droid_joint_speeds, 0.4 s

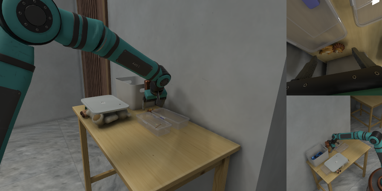R joints 44 21 95 33 50 -80, 724 -514 36, 51 9 -86, -28 96 -6, 94. Base. Camera -204 -440 370, 96 -2 -28, -2 -100 1

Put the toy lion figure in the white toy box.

[0.00, 0.05, -0.01, -0.04, 0.03, 0.09, 0.14, 0.000, 0.000, 0.000]
